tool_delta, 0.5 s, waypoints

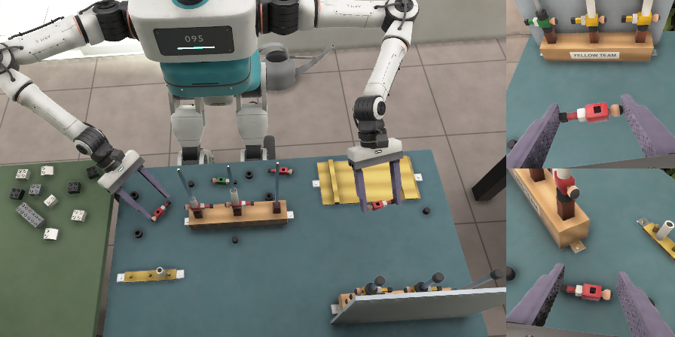R -336 1070 462, 56 71 -43, -60 0 -80, 70. L 297 984 415, 17 70 -69, -97 0 -24, 82. Base. Camera 1835, -4 88 47, 100 4 0

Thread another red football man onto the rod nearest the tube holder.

R500500500500500500526 L549566406496499504490 B500500500
